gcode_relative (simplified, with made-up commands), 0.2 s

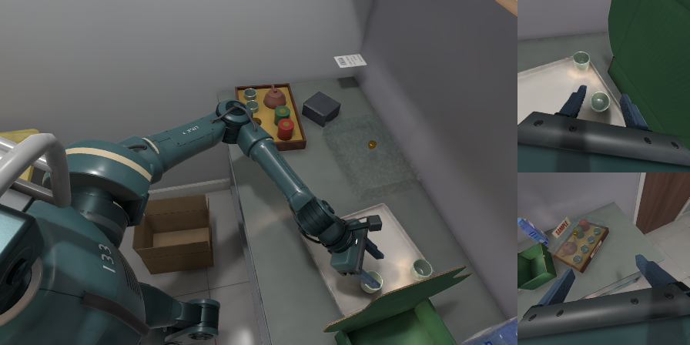R 455 -351 934, 77 2 -63, 3 -100 1, 110. L 592 194 759, 74 -20 -65, -27 -96 0, 61. Base. Camera 333 -112 1479, -2 61 -79, 100 7 2

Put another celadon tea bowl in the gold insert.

T2 G91 G1 X3.8 Y-1.3 Z-8.1
